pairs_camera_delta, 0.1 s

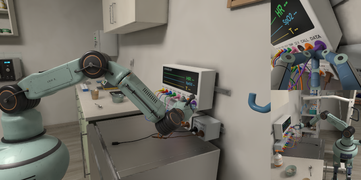R 266 75 836, 57 -20 80, 42 91 -7, 2, tips 0 -10 145, 5 3 144, -10 5 145. Base. Camera 483, 0 -97 -24

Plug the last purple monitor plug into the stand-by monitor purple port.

position x=+10 y=+0 z=+6 rotation rx=+0.0 ry=+0.3 rz=+0.2 grip=-2 thumb thumb_x=+0 thumb_y=+3 thumb_z=-1 index index_x=-2 index_y=-1 index_z=-1 middle middle_x=+6 middle_y=-2 middle_z=-3 | base forward=+0 left=+0 turn_left=+0.0
